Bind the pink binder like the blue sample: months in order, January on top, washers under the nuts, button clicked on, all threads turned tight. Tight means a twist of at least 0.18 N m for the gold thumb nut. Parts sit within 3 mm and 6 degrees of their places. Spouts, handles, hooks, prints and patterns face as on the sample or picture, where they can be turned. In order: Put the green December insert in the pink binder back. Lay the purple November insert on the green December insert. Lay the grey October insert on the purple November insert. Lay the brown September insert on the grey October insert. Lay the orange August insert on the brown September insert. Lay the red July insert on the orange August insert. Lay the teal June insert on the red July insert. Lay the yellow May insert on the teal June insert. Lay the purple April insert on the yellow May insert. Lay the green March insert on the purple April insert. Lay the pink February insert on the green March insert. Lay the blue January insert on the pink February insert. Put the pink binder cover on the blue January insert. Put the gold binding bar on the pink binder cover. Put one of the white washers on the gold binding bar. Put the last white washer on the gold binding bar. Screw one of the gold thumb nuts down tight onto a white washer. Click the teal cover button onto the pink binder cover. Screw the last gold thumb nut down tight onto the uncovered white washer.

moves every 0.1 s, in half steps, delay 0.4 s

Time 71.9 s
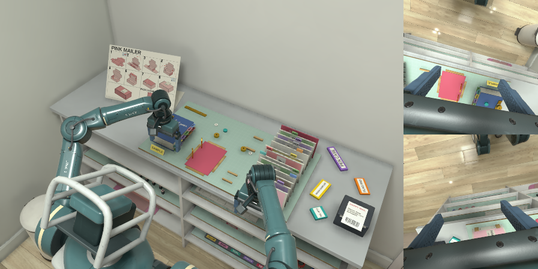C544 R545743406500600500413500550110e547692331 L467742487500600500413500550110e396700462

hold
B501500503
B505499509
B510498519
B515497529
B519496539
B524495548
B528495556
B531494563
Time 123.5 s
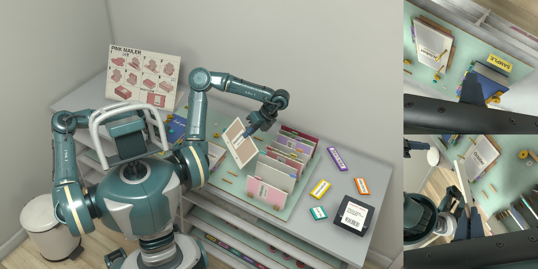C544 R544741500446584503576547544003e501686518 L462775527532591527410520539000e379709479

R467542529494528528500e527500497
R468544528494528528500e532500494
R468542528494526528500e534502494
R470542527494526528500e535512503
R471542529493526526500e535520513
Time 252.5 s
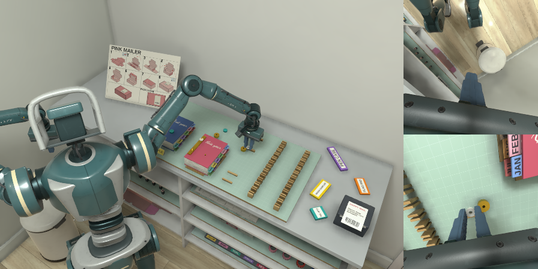C544 R555793535501600500414500550016e486701535 L340773507500600500401500487000e286701458

R410472490500460500500
R411474489498462501500e419466493
R411480489498462501500e419474493
R412486491499462503500
R412490491499460503500
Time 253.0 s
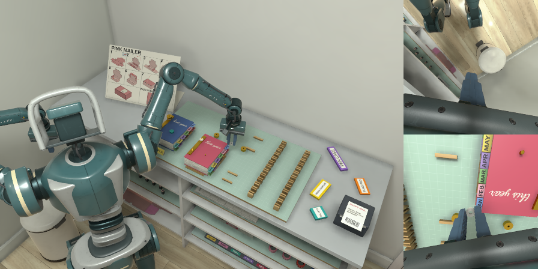C544 R533784532501600501401501516016e466688534 L340773507500600500401500487000e286700458

R413496488498460501500
R414502490500462500500e429482475
R421506490500466500500e432492485
R432510492498470501500e445496486
R455518496498480501500e473496489
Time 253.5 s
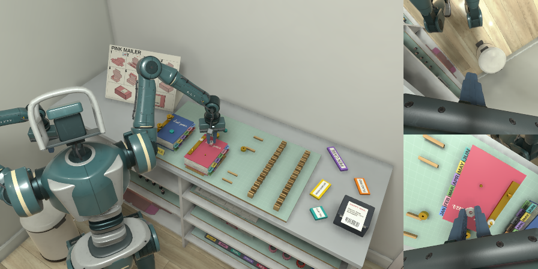C544 R510779529501600500402501481016e446680529 L340773507500600500401500487000e286701458

R476524497501490502500e499498496
R492518498e508500502
Re506500501
hold
hold
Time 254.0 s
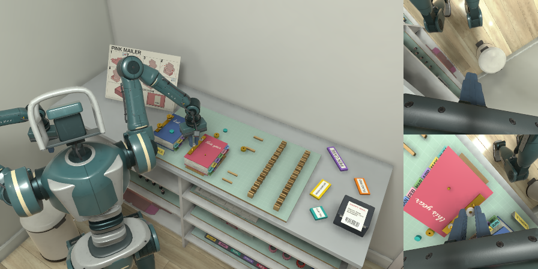C544 R493782527501600500410501456016e435679526 L340773507500600500401500487000e286701458

hold
hold
R503500501
hold
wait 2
R499506503
